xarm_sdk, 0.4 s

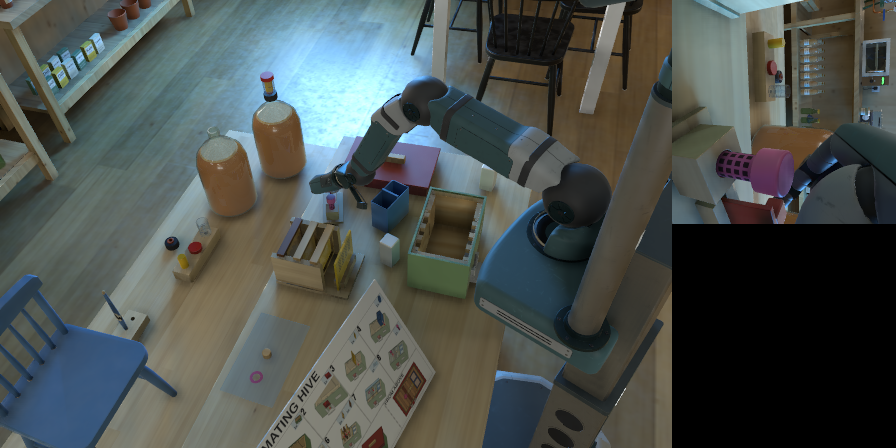R 747 -39 862, 39 -52 -76, 76 65 -6, 8, tips 15 31 124, 15 63 125, 6 44 70. Base. Camera -165 808 2065, 49 -46 -74, -75 -66 -8
arm.set_servo_cartesian([747.1, -38.7, 861.8, -175.6, 40.1, 133.7])
arm.set_gripper_position(67)
arm.move_thumb(15.0, 31.0, 123.9)
arm.move_index(15.3, 63.1, 124.7)
arm.move_middle(6.3, 44.1, 69.8)
base.move(0.0, 0.0, 0.0)

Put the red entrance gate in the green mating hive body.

arm.set_servo_cartesian([748.8, -37.5, 898.6, -175.7, 40.0, 133.7])
arm.set_gripper_position(0)
arm.move_thumb(15.8, 40.4, 121.2)
arm.move_index(16.5, 53.4, 122.1)
arm.move_middle(6.3, 44.1, 65.9)
base.move(-0.1, 0.0, 0.0)
